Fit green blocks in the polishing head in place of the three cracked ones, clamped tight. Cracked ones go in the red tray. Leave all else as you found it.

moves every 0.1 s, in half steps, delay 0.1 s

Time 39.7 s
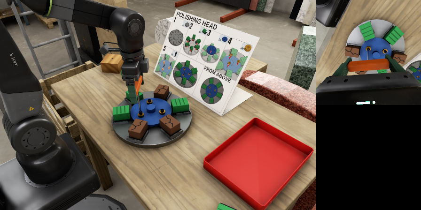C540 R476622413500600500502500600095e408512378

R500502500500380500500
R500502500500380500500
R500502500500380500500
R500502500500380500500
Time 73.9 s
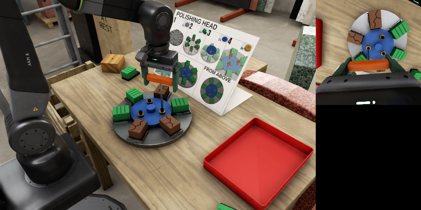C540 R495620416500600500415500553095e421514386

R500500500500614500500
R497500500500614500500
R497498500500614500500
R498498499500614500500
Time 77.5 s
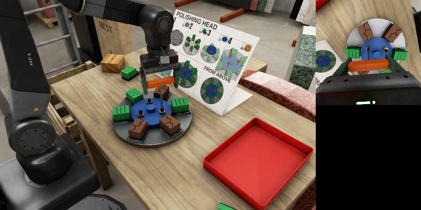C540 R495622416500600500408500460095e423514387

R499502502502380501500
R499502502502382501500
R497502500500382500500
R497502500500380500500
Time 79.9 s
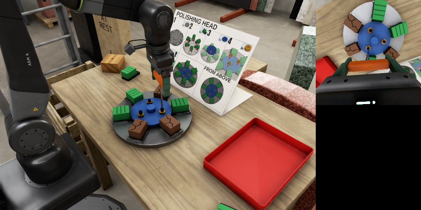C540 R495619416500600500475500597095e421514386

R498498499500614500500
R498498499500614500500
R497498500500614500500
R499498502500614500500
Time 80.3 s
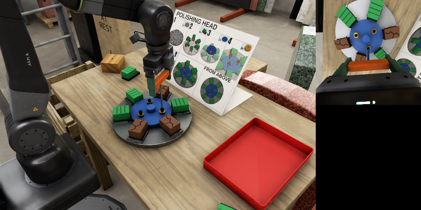C540 R495619416500600500565500576095e421514386

R500500500500614500500
R498502499500614500500
R498502499498608499500
R498504499498582499500
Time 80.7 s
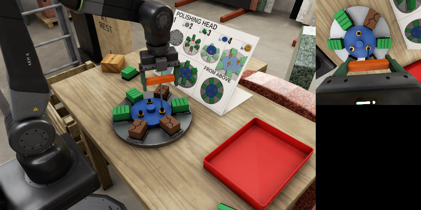C540 R495620416500600500600500502095e421514386

R498508499500550500500
R498512499500524500500
R498512499500508500500
R497508500
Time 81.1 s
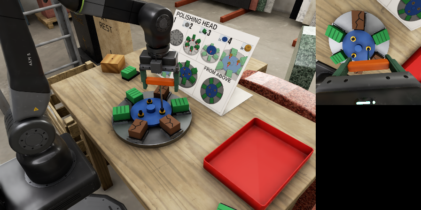C540 R495622416500600500598500478095e422514387

hold
hold
hold
R500502500500452500500
R500502500500402500500
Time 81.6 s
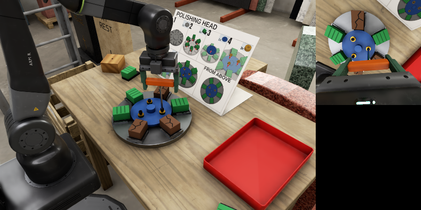C540 R495622416500600500597500478095e422514387

R500502500500382500500
R500502500500382500500
R500502500500382500500
R500502500500380500500
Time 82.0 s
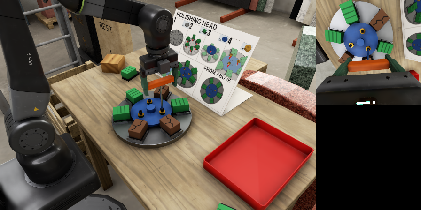C540 R495622416500600500585500553095e422514387

R500502500500380500500
R500502500500382500500
R500502500500382500500
R500502500500380500500
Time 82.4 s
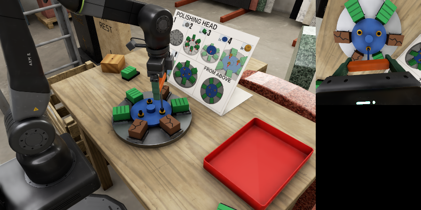C540 R495622416500600500501500600095e422514387

R500502500500380500500
R500502500500380500500
R500502500500380500500
R500502500500382500500
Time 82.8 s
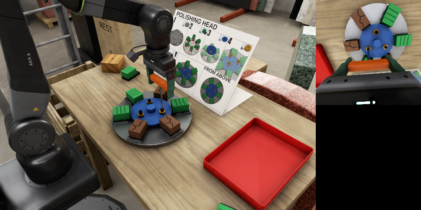C540 R495622416500600500423500564095e422514387

R500502500500382500500
R499502502500380500500
R499502502500380500500
R500502500500382500500
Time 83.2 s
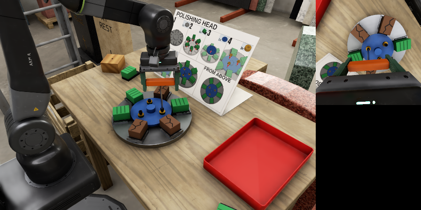C540 R495622416500600500402500481095e422514387

R498502499502382501500
R498502499502380501500
R497502500500380500500
R499502502500380500500
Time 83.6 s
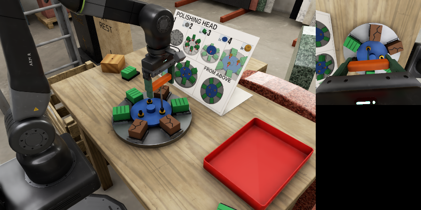C540 R495622416500600500452500412095e422514387

R499502502500380500500
R498500499502390501500
R498492499502430501500
R497486500500482500500
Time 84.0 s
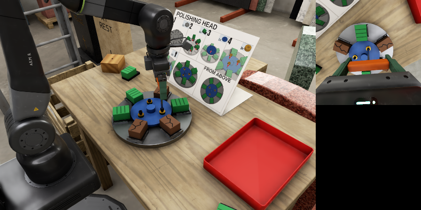C540 R495622416500600500525500403095e422514387

R497482500500544500500
R498486499500590500500
R500492500500610500500
R500496500500614500500
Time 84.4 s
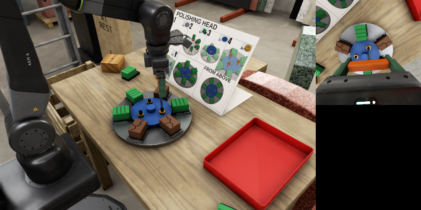C540 R495619416499600500502500400095e421514386

R500498500500614500500
R498500499498614499500
R498500499498614499500
R497498500500614500500
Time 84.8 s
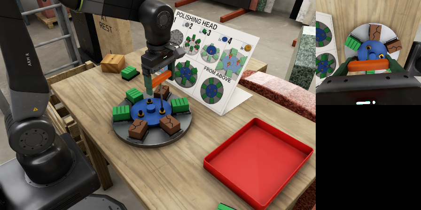C540 R495619416500600500419500442095e421514386

R498498499500614500500
R500498500500614500500
R500500500500614500500
R498500499500614500500
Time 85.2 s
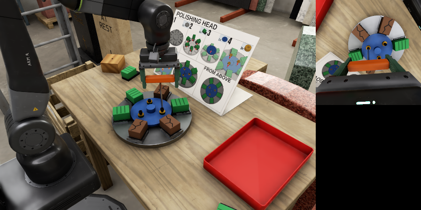C540 R495619416500600500403500524095e421514386

R498498499500614500500
R497498500500614500500
R497498500500614500500
R498500499500614500500
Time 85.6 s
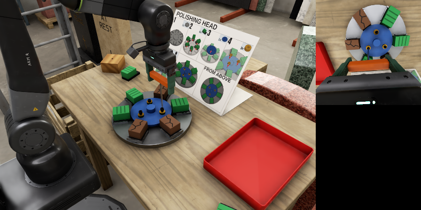C540 R495619416500600500445500584095e421514386

R498500499500614500500
R500498500500614500500
R500498500500614500500
R498498499500614500500
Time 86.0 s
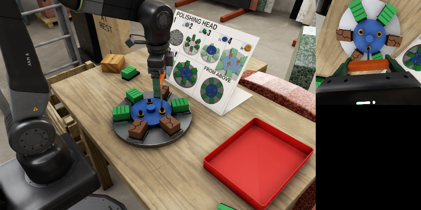C540 R495619416500600500528500596095e421514386

R498498499500614500500
R497500500500614500500
R497502500498614499500
R500502500498608499500
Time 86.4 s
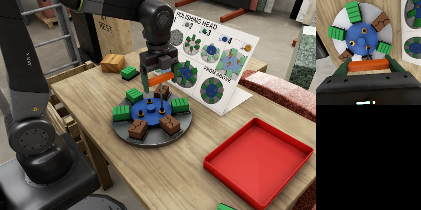C540 R495619416500600500591500542095e421514386

R500504500501582498500
R498508499501552498500
R498510499500524500500
R498512499
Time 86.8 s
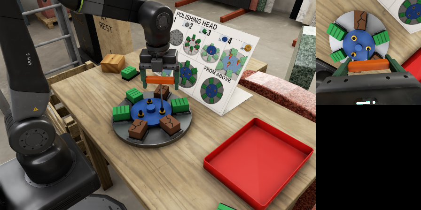C540 R495620416500600500598500481095e421514386

R498508499
R498504499500500500500
hold
hold
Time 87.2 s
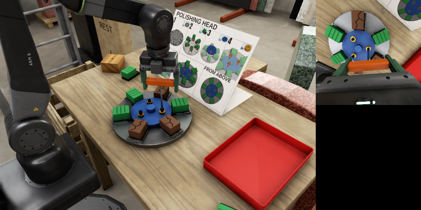C540 R495622416500600500598500478095e422514387

R497502500500462500500
R497502500500424500500
R498502499500410500500
R500502500500408500500
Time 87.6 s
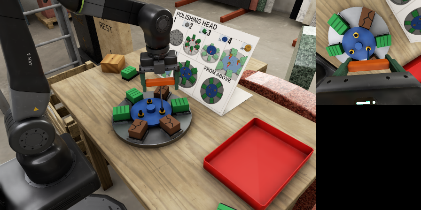C540 R495622416500600500599500513095e422514387

R500502500500406500500
R500500500500414500500
R498494499500446500500
R498486499
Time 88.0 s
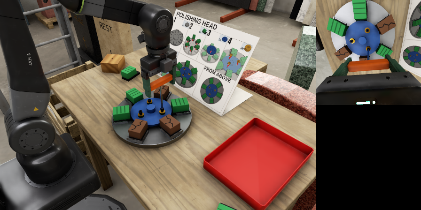C540 R495622416500600500570500571095e422514387

R498478499
R496476502500504500500
R488482516500524500500
R475490531500546500500
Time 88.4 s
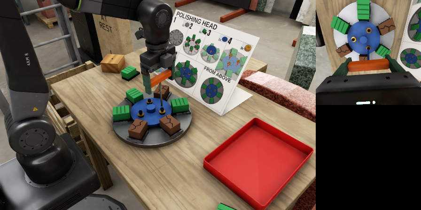C540 R495618416500600500572500569095e420514386

R459496549500556500500
R450500560500558500500
R455514554500558500500
R467524538502554501500
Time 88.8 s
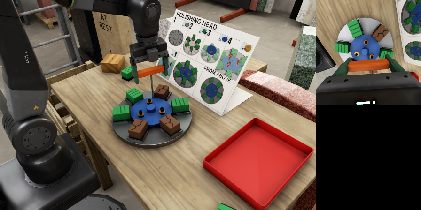C540 R486618427501600499594500534095e417513386

R484522520502534501500
R495514506
R498514499
R498514499
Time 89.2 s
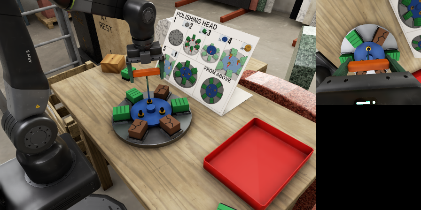C540 R483622431500600500599500514095e417514389

R498508499
hold
hold
R500502500500452500500
R500502500500406500500
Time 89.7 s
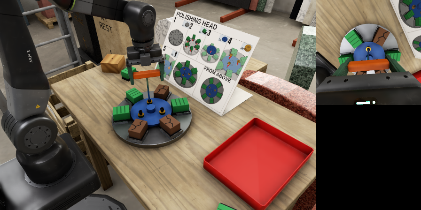C540 R483624431500600500599500514095e418514390

R498502499500388500500
R498502499500384500500
R500502500500384500500
R500502500500384500500
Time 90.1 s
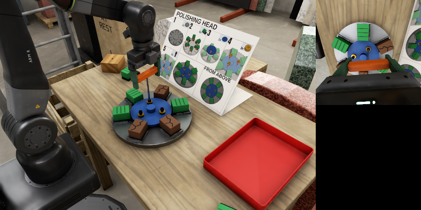C540 R483623431501600500553500585095e418514389

R500502500500384500500
R500502500500386500500
R500502500500386500500
R500502500502384501500
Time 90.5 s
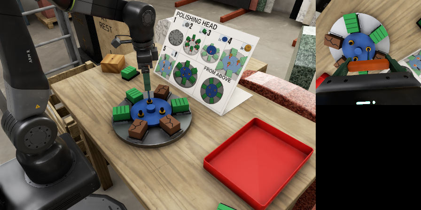C540 R483623431500600500471500596095e418514389

R500502500502384501500
R500502500500386500500
R500502500500386500500
R500502500502386501500
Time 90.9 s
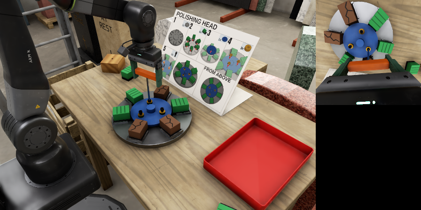C540 R483623431500600500413500550095e418514390

R500502500502384501500
R499502502501384498500
R497502500501386498500
R499502502502386501500
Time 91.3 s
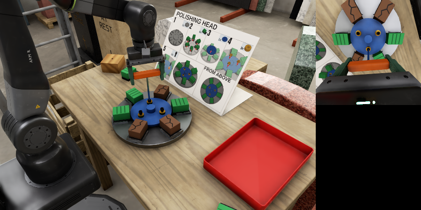C540 R483623431500600500406500467095e418514390

R500502500502384501500
R499502502502384501500
R497502500502386501500
R497502500500386500500
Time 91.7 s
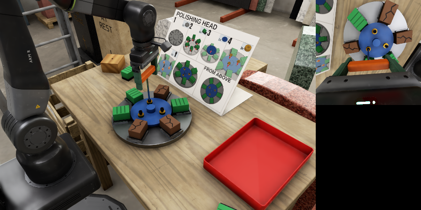C540 R483623431500600500473500404095e418514390

R497502500502384501500
R498500499502392501500
R500494500502432501500
R498486499500484500500
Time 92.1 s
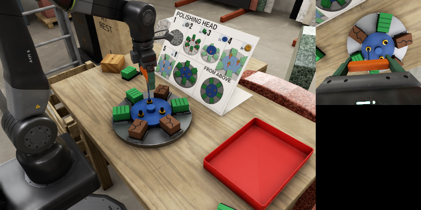C540 R483623431500600500544500410095e418514389

R497482500500544500500
R498486499500590500500
R500492500500610500500
R500496500500614500500
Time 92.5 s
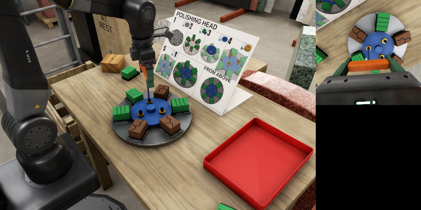C540 R483621431500600500521500402095e417514388

R498498499500614500500
R498500499500614500500
R498500499500614500500
R498500499500614500500
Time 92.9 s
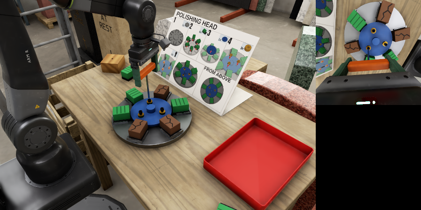C540 R483620431500600500431500427095e417513388

R498498499500614500500
R500498500500614500500
R500498500500614500500
R498500499500614500500
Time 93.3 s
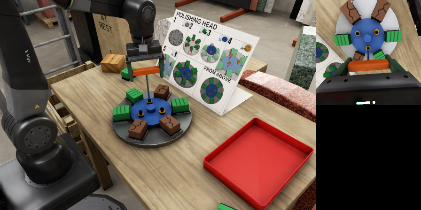C540 R483620431500600500400500494095e417513388

R498500499500614500500
R498498499500614500500
R500498500500614500500
R500498500500614500500
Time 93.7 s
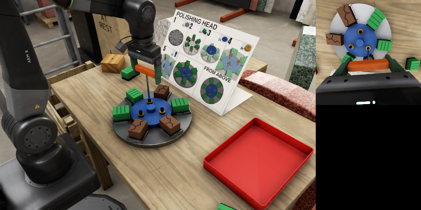C540 R483620431500600500430500572095e416513388

R498500499500614500500
R498500499500614500500
R498498499500614500500
R498498499500614500500
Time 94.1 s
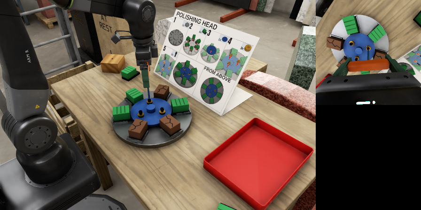C540 R483620431500600500520500598095e417513388

R498498499500614500500
R498500499500614500500
R500502500501614498500
R500502500501608498500
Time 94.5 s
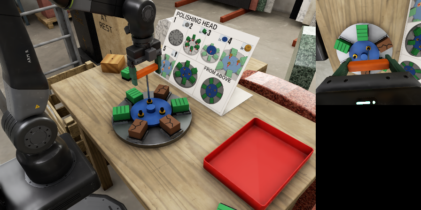C540 R483621431500600500587500549095e417513388

R498504499500582500500
R498508499500550500500
R500512500500524500500
R500512500
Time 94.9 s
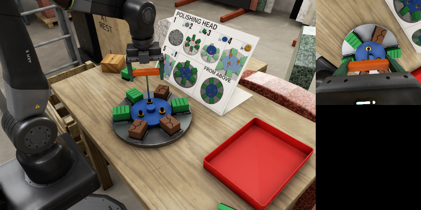C540 R483622431500600500600500500095e417514389

R498508499
hold
hold
hold
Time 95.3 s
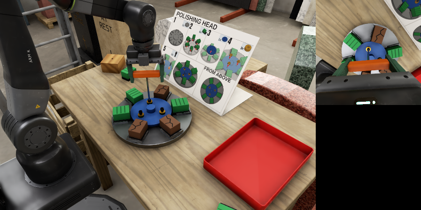C540 R483623431500600500600500497095e418514389

R498502499500452500500
R498502499500402500500
R500502500500384500500
R500502500500382500500
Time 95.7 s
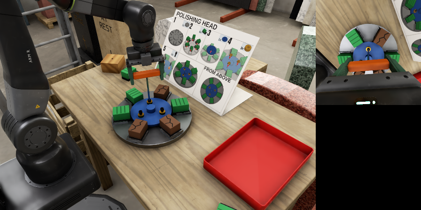C540 R483623431500600500595500531095e418514389

R500502500500380500500
R500502500500380500500
R500502500500382500500
R500502500500382500500
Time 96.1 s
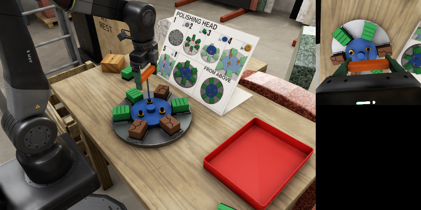C540 R483623431500600500526500597095e418514390

R500502500501380498500
R500502500501380498500
R500502500500380500500
R500502500500380500500
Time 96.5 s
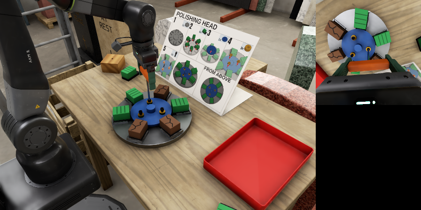C540 R483623431500600500451500587095e418514389

R500502500502382501500
R500502500502382501500
R499502502500380500500
R499502502501380498500
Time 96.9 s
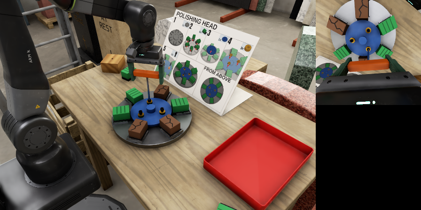C540 R483623431500600500400500506095e418514390

R499502502503382500500
R500502500502382501500
R499502502502380501500
R499502502502380501500
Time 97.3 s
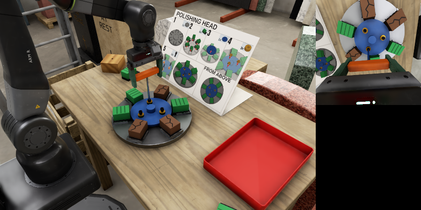C540 R483623431500600500424500435095e418514390

R497502500502380501500
R497502500502382501500
R497502500502382501500
R497500500502388501500
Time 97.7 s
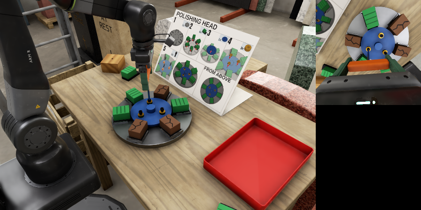C540 R483623431500600500503500400095e418514390

R497494500502430501500
R498486499500482500500
R498482499500542500500
R498486499502590501500
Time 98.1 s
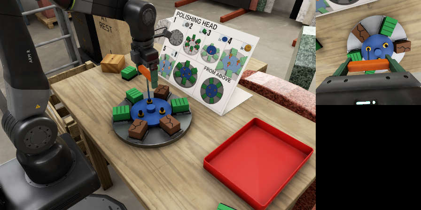C540 R483622431500600499551500414095e417514389

R500492500500610500500
R500496500500614500500
R498498499500614500500
R498500499500614500500
